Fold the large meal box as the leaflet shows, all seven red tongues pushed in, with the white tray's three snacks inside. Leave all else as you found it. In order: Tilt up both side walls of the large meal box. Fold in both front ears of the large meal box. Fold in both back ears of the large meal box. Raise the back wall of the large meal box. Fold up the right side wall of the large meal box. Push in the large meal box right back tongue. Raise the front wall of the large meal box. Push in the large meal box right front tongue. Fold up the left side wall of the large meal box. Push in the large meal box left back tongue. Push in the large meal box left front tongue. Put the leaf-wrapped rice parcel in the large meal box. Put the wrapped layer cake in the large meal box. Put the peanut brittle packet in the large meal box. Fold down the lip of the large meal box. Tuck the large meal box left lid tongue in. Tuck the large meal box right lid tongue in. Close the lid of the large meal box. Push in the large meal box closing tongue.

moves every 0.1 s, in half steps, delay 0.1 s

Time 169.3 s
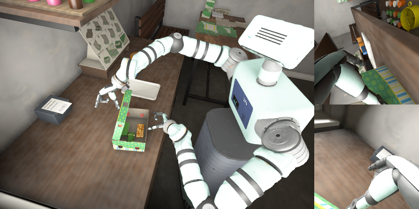C545 R457639382502595469400504506060t512490603i512589604m505536562e531591450 L507666388417549528475511404061t513511603i513412604m505464562e553642283

R557528499501500489500
R557540499500500487500
R551546498498500489500 Lt499500500
R541550499498500489500t500498499
R530550501501498489500t500498499
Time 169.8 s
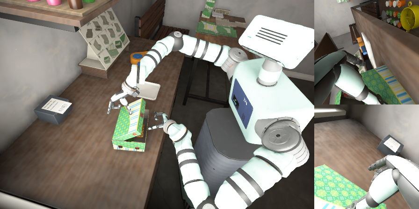C545 R471649381511594468401513506061t514490603i512589604m505536562e532593455 L507666388417549528475511404061t513511603i513412604m505464562e553642283

R520546499499498490500
R513530500t499500499 L500496500
Rt498501500
Rt500502500
Rt496502500 L501498502500500500500t498500500
